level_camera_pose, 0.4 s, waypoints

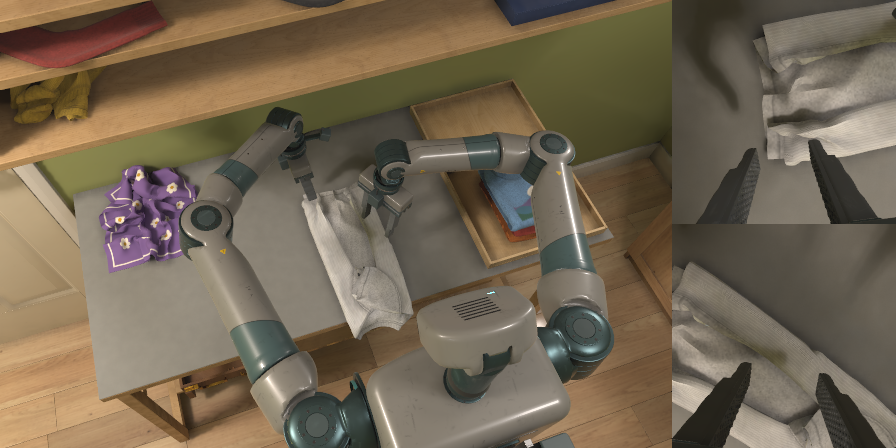R 97 1298 734, -7 100 -4, 73 3 -68, 67. L -82 1314 851, 17 99 -1, 29 -6 -95, 51. Base. Camera 2191, -1 87 49, 100 1 0
R524825433493600496573503432067 L480829463517599499529494405051 B500500500

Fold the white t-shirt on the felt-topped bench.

R517828458492599492542496410061 L480831463518598495529490405054
